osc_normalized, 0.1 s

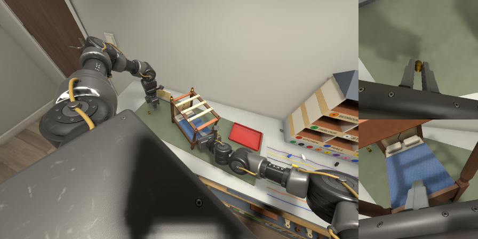R 451 240 901, 35 78 -52, 91 -41 -1, 0. L 400 615 857, 1 -1 -100, -21 -98 1, 15. Base. Head 46 53. Camera 97 52 1533, 42 43 -80, 72 -69 0

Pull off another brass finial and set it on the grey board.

[0.000, 0.000, 0.000, 0.000, 0.000, 0.000, 1.00, 0.001, 0.003, -0.031, 0.000, 0.000, 0.000, 1.00, 0.000, 0.000, 0.000, 0.000, 0.000]
